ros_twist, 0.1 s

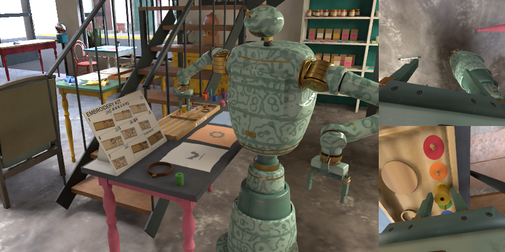R -121 -716 887, 0 -1 -100, 37 -93 0, 44. L 259 402 891, 0 0 -100, 0 -100 0, 110. Base. Camera 1300 796 1520, -65 -67 -35, -71 70 -2

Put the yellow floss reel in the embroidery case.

right_twist: {linear: {x: 0.000, y: 0.000, z: 0.000}, angular: {x: 0.00, y: 0.00, z: 0.00}}
right_gripper: {position: 0.046}
left_twist: {linear: {x: 0.000, y: 0.000, z: 0.000}, angular: {x: 0.00, y: 0.00, z: 0.00}}
left_gripper: {position: 0.110}
cmd_vel: {linear: {x: 0.000, y: 0.000}, angular: {z: 0.00}}
